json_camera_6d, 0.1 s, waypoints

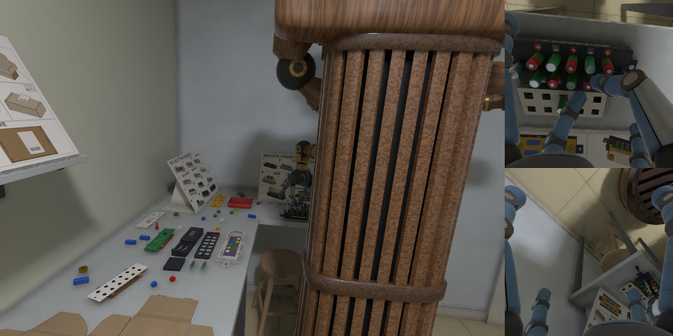R 740 12 1259, -4 97 22, -100 -6 8, 195, tips 0 -110 179, 109 0 179, 0 109 179, -109 0 179. L 235 178 1397, -6 97 24, -73 12 -68, 15, tips 0 16 178, 116 0 177, -1 -19 178, -116 0 177. Base. Camera 553, 4 -97 -23
{"right": {"position": [0.740, 0.012, 1.259], "rotation": [-0.086, 0.220, -0.972, -0.996, -0.057, 0.075], "gripper": 0.195, "thumb": [0.000, -0.110, 0.179], "index": [0.109, 0.000, 0.179], "middle": [0.000, 0.109, 0.179], "ring": [-0.109, 0.000, 0.179]}, "left": {"position": [0.235, 0.178, 1.397], "rotation": [0.685, 0.219, -0.695, -0.726, 0.124, -0.676], "gripper": 0.015, "thumb": [0.000, 0.016, 0.178], "index": [0.116, 0.000, 0.177], "middle": [-0.001, -0.019, 0.178], "ring": [-0.116, 0.000, 0.177]}, "base": [0.000, 0.000, 0.000]}

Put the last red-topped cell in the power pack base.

{"right": {"position": [0.740, 0.012, 1.260], "rotation": [-0.085, 0.220, -0.972, -0.996, -0.059, 0.074], "gripper": 0.195, "thumb": [0.000, -0.110, 0.179], "index": [0.109, 0.000, 0.179], "middle": [0.000, 0.109, 0.179], "ring": [-0.109, 0.000, 0.179]}, "left": {"position": [0.238, 0.169, 1.397], "rotation": [0.732, 0.210, -0.649, -0.679, 0.140, -0.721], "gripper": 0.017, "thumb": [0.000, 0.018, 0.179], "index": [0.138, 0.000, 0.165], "middle": [-0.001, -0.018, 0.178], "ring": [-0.136, 0.000, 0.166]}, "base": [0.001, 0.000, -0.001]}
